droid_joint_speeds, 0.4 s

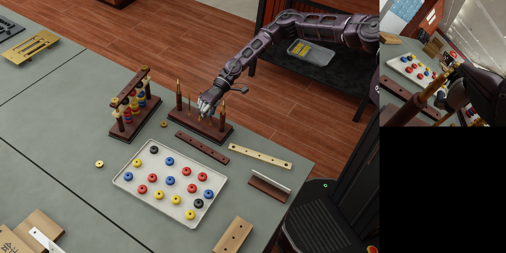R joints 53 64 -76 82 -34 11 106, 578 -287 122, 41 23 -88, 76 44 47, 8, tips 15 25 90, 15 54 91, 6 37 62, -8 34 55, -18 33 50. Torso joints 719. Base. Camera 923 511 1061, -22 -62 -75, -94 34 -1

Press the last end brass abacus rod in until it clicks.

[-0.17, -0.09, 0.17, -0.12, 0.05, 0.05, -0.16, 0.90, 0.000, 0.000, 0.000, 0.000, 0.000, 0.000, 0.000, 0.000, 0.000, 0.000, 0.000, 0.000, 0.000, 0.000, 0.000, 0.000, 0.000, 0.000, 0.000]
